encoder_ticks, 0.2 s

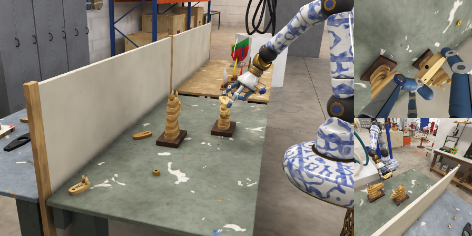R joints 37 10 -2 124 44 38 -91, 452 -177 198, 47 17 -87, 82 27 50, 102, tips 0 28 100, 67 33 148, -67 36 148. Torso joints 576. Base. Camera 310 1185 627, 26 -90 -35, -96 -28 3
2465,2157,2022,3459,2550,2486,1016,102,0,28,100,67,33,148,-67,36,148,576,0,0,2048

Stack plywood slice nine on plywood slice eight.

2477,2172,1991,3402,2521,2495,1089,88,0,28,100,51,31,151,-50,32,151,576,0,0,2048
